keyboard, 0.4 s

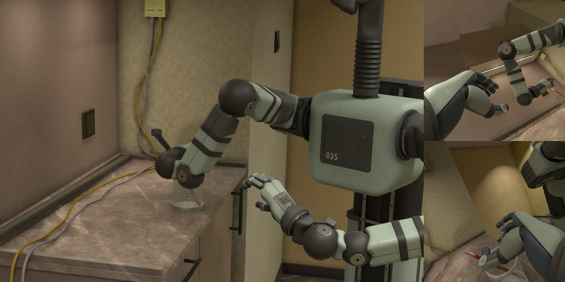R -65 432 1859, -30 20 93, 92 -22 34, 33, tips 13 8 91, 13 70 92, 5 36 62, -8 34 55. L 107 436 1444, -55 25 80, 32 94 -7, 36, tips 12 -15 104, 17 -64 105, 3 -63 106, -10 -64 102. Camera 609, 0 22 98, 100 -2 0

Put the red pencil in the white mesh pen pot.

R> d9 r28 s26 x1
